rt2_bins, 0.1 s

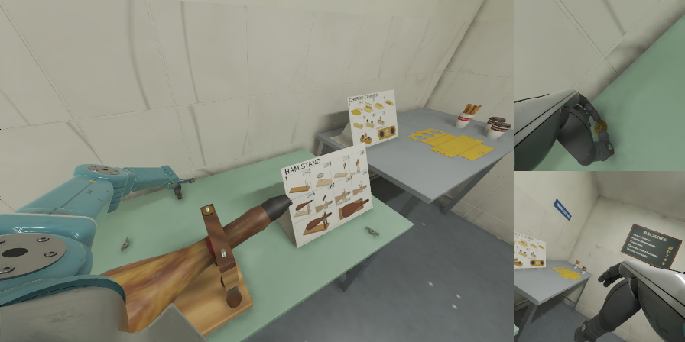R 565 -379 385, 63 11 -77, 74 -37 56, 90, tips 15 -6 124, 21 99 125, 4 99 125. L 446 708 -3, -1 0 -100, -48 -88 0, 11, tips 18 -28 107, 18 -64 108, 6 -45 65. Base. Head 33 37. Camera 141 48 616, 66 44 -60, 55 -83 0

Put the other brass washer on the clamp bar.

0 128 128 128 128 128 128 16 128 128 128 128 128 128 128 128 128 128 128 134 128 128 128 255 128 128 128 128 128 128 128 128 128 128 128 128 128 128
